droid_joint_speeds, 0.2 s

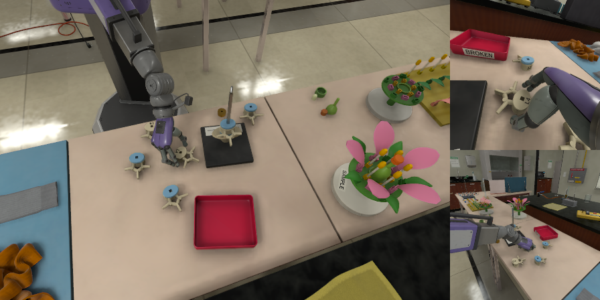R joints -37 66 80 -36 -32 89, 596 366 803, 13 39 -91, 95 -32 0, 67, tips 15 5 122, 24 87 123, 6 87 123, -8 30 73, -18 31 65. Torso joints 705. Base. Camera 1023 482 1551, -51 4 -86, -1 100 6

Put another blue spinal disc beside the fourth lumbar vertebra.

[-0.01, 0.04, -0.010, 0.03, -0.03, -0.03, 0.29, 0.000, 0.007, 0.000, 0.000, 0.000, 0.000, 0.000, 0.000, 0.000, 0.001, 0.004, 0.011, 0.000, 0.003, 0.006, 0.000, 0.000, 0.000, 0.00]
